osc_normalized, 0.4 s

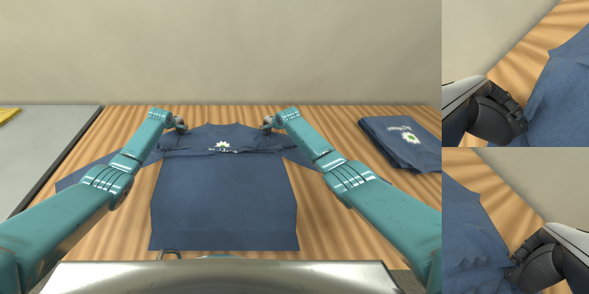R 661 -231 14, 1 0 -100, 100 -1 1, 0, tips 14 42 122, 19 57 124, 4 57 124. L 663 204 15, 1 -1 -100, -100 1 -1, 0, tips 17 -42 123, 22 -57 125, 4 -55 124. Base. Head 0 52. Camera 137 0 569, 62 0 -79, 0 -100 0

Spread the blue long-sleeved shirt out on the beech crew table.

[-0.014, 0.002, 0.092, 0.003, -0.003, 0.003, 0.99, 0.000, 0.000, 0.000, 0.001, -0.010, -0.004, 0.000, 0.000, 0.000, -0.009, -0.006, 0.090, 0.011, -0.009, 0.000, 1.00, -0.002, -0.009, -0.003, 0.000, 0.000, 0.000, 0.000, 0.000, 0.000, 0.000, 0.000, 0.000, 0.000, 0.000]
